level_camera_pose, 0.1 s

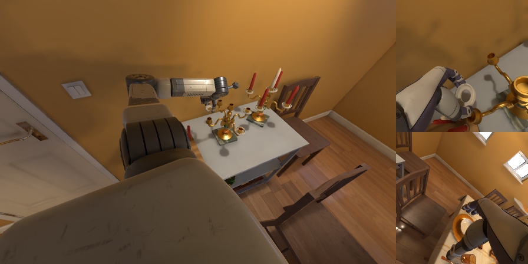R 546 285 -235, 1 100 2, 90 -1 43, 96, tips 15 -12 123, 21 106 124, 4 106 125, -13 107 122, -28 104 102. L 72 547 649, 2 100 -1, 40 -2 -92, 51, tips 15 -13 124, 24 -78 125, 6 -79 125, -10 -42 56, -22 -42 51. Base. Head 66 50. Camera 1600, 0 77 64, 100 0 0
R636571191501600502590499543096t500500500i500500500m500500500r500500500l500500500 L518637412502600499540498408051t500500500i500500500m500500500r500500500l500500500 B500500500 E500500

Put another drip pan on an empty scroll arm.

L525637423503600499536498407036t501484498i499508499m500508498l501500500
